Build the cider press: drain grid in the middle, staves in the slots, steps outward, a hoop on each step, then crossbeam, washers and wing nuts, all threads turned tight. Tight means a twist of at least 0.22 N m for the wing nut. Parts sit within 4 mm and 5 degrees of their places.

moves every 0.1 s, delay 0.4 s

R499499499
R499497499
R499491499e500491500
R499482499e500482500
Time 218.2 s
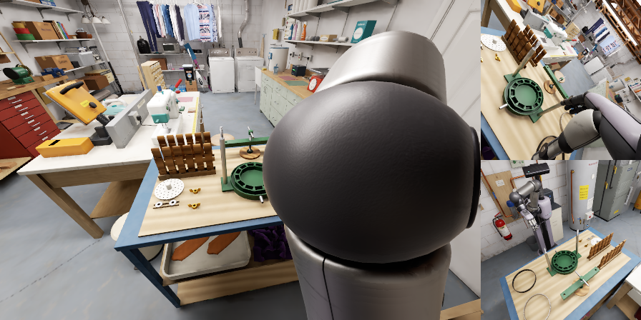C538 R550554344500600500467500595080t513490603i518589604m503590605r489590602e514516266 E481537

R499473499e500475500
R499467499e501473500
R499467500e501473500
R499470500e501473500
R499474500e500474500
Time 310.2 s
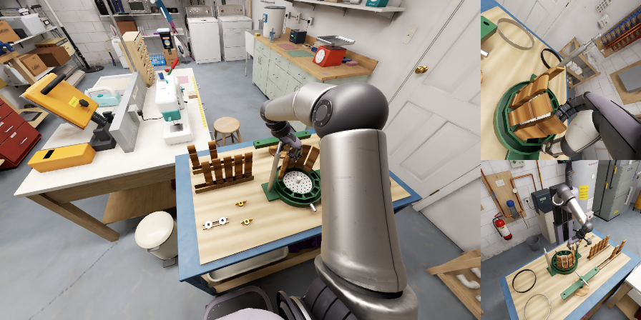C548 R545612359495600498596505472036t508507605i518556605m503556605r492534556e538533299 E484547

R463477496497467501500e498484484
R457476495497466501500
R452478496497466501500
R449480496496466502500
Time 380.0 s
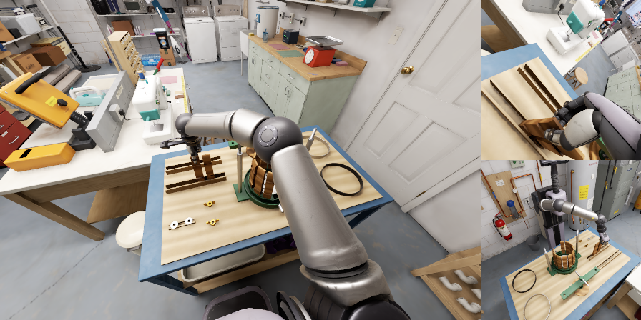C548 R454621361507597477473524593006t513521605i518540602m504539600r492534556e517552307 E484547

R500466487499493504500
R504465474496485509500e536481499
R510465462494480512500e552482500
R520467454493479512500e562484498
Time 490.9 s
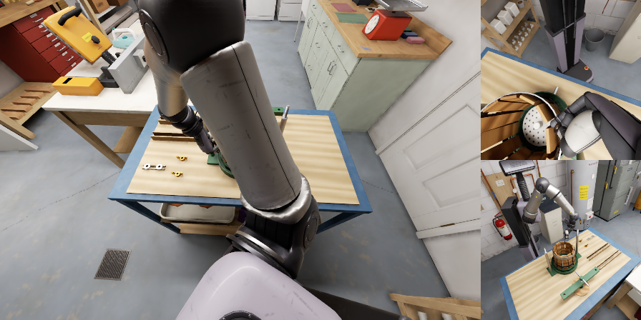C557 R485611338562557554496571429000t517537568i515538604m505537562r491534555e489515295 E444557

R500512499i499503501
R499513500i499505501
R499515501
R499516503i497511504
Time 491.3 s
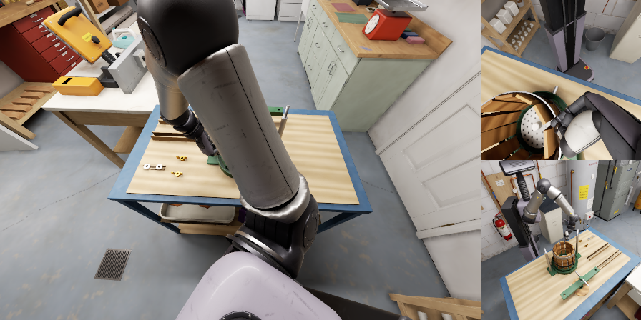C557 R485614338562557554497571429000t517537568i515536603m505537562r491534555e487517297 E444557

R499515503i496517508
R499513504i495524511
Ri494524512
Ri493530514
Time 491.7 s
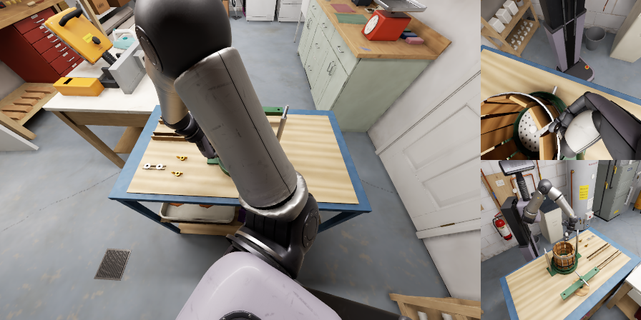C557 R485617338562557554496571430000t517537567i518524595m505537562r491534555e485519299 E444557

Ri493529514
Ri492535514
R499510502i493533513
R494511497i492536513
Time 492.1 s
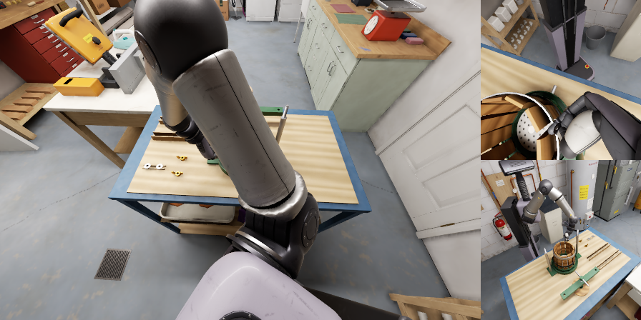C557 R485618339562557555496571430000t517536568i518522593m505537562r491534555e484519300 E444557

R489512492i492542512
R489512491i491543511
R498501502500500500500i491545511
R497501501i491546511
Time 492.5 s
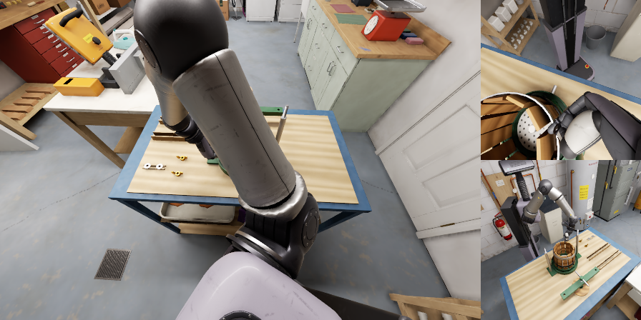C557 R484618338562556555497572430000t517535568i518523596m505537562r491534555e484519299 E444557

R497502501500500499500i491546510
Ri492544508
hold
Ri492543507
